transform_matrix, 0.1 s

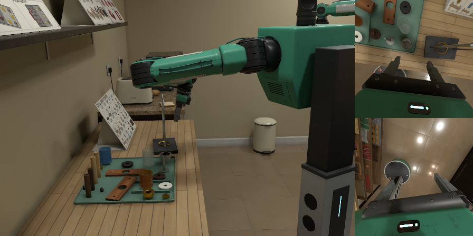R 374 -446 1348, 0 0 -100, 0 -100 0, 110. L 493 360 1077, 13 26 -96, 90 -44 1, 74. Camera -974 1066 1555, 86 -42 -29, -44 -90 -3
right matrix: 1.000 -0.001 -0.002 0.374 -0.001 -1.000 0.002 -0.446 -0.002 -0.002 -1.000 1.348; gripper: 0.110
left matrix: 0.424 0.896 0.132 0.493 0.859 -0.445 0.256 0.360 0.288 0.005 -0.958 1.077; gripper: 0.074

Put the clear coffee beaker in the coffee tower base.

right matrix: 1.000 -0.002 -0.002 0.374 -0.002 -1.000 0.002 -0.445 -0.002 -0.002 -1.000 1.348
left matrix: 0.417 0.895 0.157 0.489 0.843 -0.445 0.301 0.407 0.339 0.007 -0.941 1.047; gripper: 0.071
